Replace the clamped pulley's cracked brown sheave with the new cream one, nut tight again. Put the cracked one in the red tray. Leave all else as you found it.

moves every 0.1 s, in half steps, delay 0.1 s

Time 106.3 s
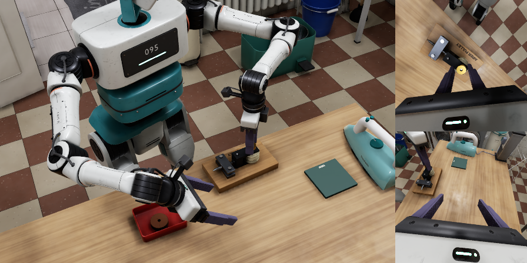C545 R507760437562571533546500411110e408736458 L533788511500600500507500600041e563727580

L500500500500390500500e502494504
L500498500498390499500
L500498500498390499500
L500500500500390500500
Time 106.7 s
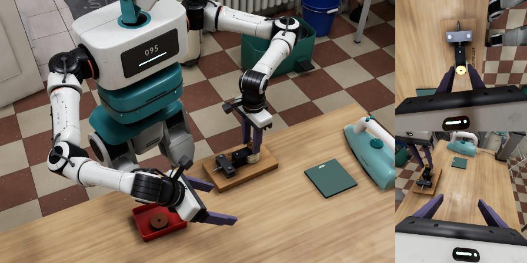C545 R507760437562571533546500411110e408736458 L533787511501600500431500572041e563726580

L502500501500390500500
L500500500500392500500
L500500500499392502500
L500500500500390500500
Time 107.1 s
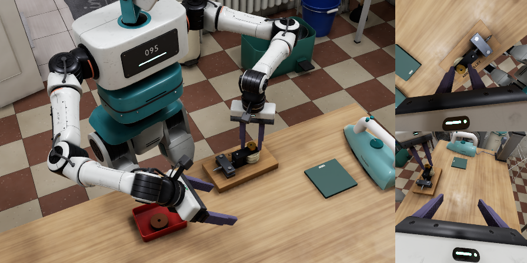C545 R507760437563571533546500411110e408736458 L533787512500600500400500498041e563728580

L500500500500390500500
L498500499500390500500
L500500500500390500500
L500500500500390500500
